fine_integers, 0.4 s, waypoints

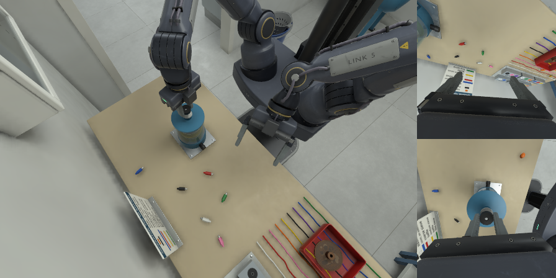R 483 -77 218, 1 0 -100, -98 -18 0, 30. L 402 165 206, 60 23 -77, -36 93 -1, 110. Base. Camera 619 238 746, -22 -33 -92, -79 62 -3
48291,-7721,21838,-24106,20100,-65,2980,40206,16522,20579,-4539,24092,1571,10962,0,0,0

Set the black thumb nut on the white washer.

48304,-7676,20875,-24102,20098,-59,0,40219,16531,20575,-4538,24092,1574,10963,4,-1,0
